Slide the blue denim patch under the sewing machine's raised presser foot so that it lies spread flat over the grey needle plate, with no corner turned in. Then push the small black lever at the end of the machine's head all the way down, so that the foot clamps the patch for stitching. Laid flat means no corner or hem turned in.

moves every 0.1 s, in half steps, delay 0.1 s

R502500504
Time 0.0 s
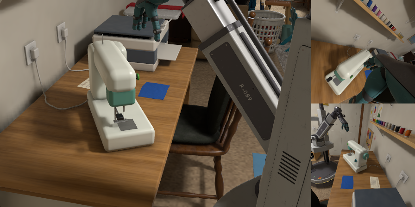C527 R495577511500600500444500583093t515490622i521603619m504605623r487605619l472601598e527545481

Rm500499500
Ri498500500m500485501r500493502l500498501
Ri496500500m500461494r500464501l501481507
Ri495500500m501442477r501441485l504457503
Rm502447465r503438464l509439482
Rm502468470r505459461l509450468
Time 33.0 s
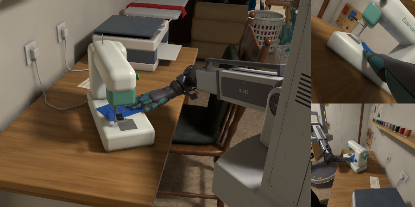C527 R501677561468594490411466471027t556603575i527641591m505651596r483642592l460621581e549632556

hold
R502506499m499491509
R503506488501502497500m499491510
R507506475501504497500
R510506463500506496500
R512506456500506496500m503491510
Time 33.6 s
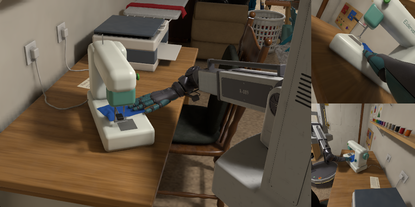C527 R502677558467594491410466473027t556603575i527641591m502651596r483642592l460621581e550632552

R511506454500504496500
R510506452501504497500m504490511
R511506454500506496500
R513504453500506496500
R513506453500504496500m503489511
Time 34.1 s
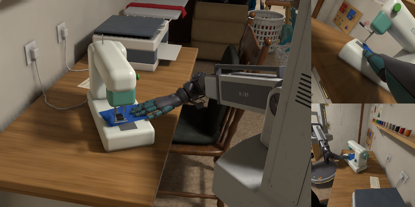C527 R506677544466594493408466479027t556603575i527641591m503650596r483642592l460621581e555631536

R513506453500504496500m503489511
R513506453500504496500
R512506456500504496500m504489511
R508506464500504496500
R505506476
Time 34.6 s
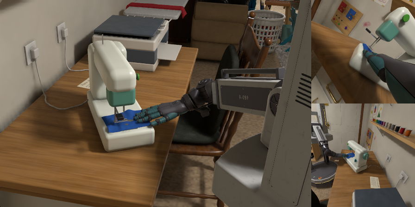C527 R509677533466594494408465483027t556603575i527641591m505650597r483642592l460621581e559630523

R502506488
hold
hold
R500494500
R501478497500498496500m502490510
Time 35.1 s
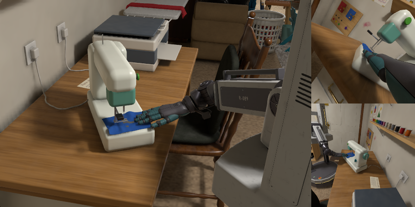C527 R509677531466594494408465484027t556603575i527641591m505649597r483642592l460621581e559630521

R504466489495492504500m501492508
R510464478491484515500m500497503
R513470470487480521500m498506495
R514478466484478524500m498508492
R511482465482478525500m498508492
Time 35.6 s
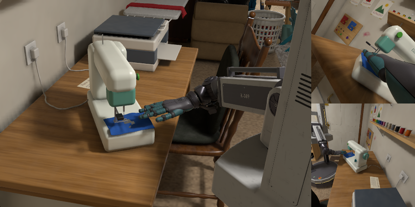C527 R511668526457589484414454476024t556603575i527641591m506644604r483642592l460621581e562627522

R508484464483480527500
R497484458481484528500
R485486450480488528500
R467490444479490527500m500501499
R451492442482492523500m500500499
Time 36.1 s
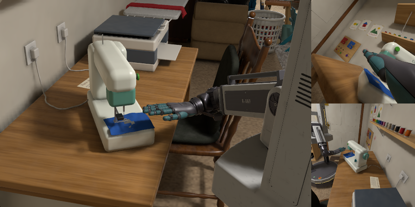C527 R510663513441572464433431474027t556603575i527641591m505650597r483642592l460621581e564635521

R428498455489494515500
R412504468494498507500
R421506479
R442504488
R469502494
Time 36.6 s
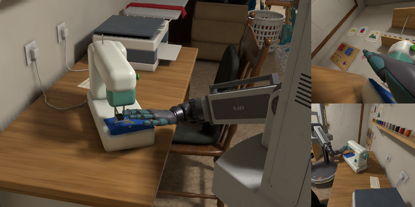C527 R491663502436564457440424477027t556603575i527641591m505650596r483642592l460621581e550641515

R489502500m500500501
R499500503
hold
hold
R501506502m500500499
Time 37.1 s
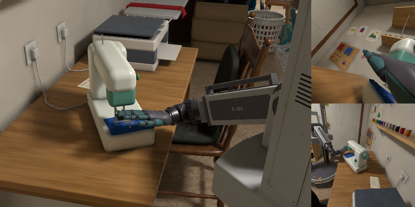C527 R488663502436563457440424477027t556603575i527641591m505650597r483642592l460621581e547641514

R501510502m500501499
R499512503m500500499r500498502
R499512503r500498502
R499514503m500499501
R501514502r499498503
